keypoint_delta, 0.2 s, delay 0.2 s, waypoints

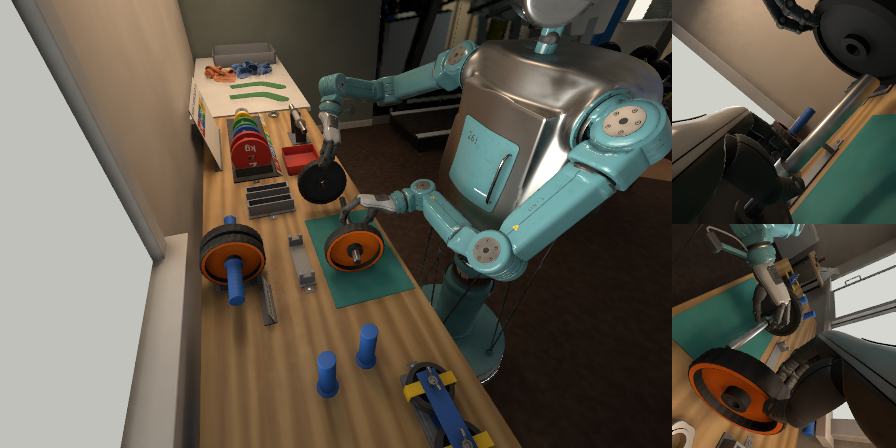R -38 489 873, -35 93 -10, 22 -2 -98, 23, tips 16 26 124, 21 64 126, 4 64 125. L 41 593 695, -62 76 -21, 77 64 4, 25, tips 14 -25 124, 21 -62 125, 4 -67 124. Base. Camera 1479, 0 65 76, 100 0 0

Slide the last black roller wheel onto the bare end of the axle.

R536518494507502493498503520t502519494i499485495m500494498 L500499499489491502512510502t499481495i500507498m500510496 B500500500
